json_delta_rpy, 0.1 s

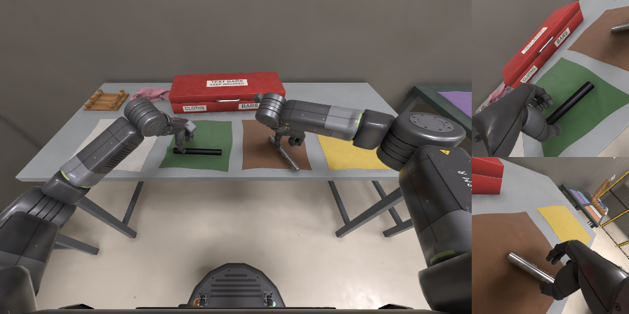R 543 -184 915, 0 0 -100, 40 -92 1, 44, tips 15 17 124, 24 76 125, 6 77 125, -10 40 66, -22 39 60. L 525 179 936, 0 0 -100, -98 21 0, 40, tips 15 -19 124, 21 -74 125, 4 -75 125, -12 -75 122, -27 -76 109. Base. Head 0 49. Camera 85 1 1395, 64 0 -77, 0 -100 0

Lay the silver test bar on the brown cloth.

{"right": {"position": {"x": -0.9, "y": 0.6, "z": -9.0}, "grip": 0.40, "thumb": {"thumb_x": 1.0, "thumb_y": 4.1, "thumb_z": 0.0}, "index": {"index_x": 0.0, "index_y": -1.1, "index_z": 0.0}}}
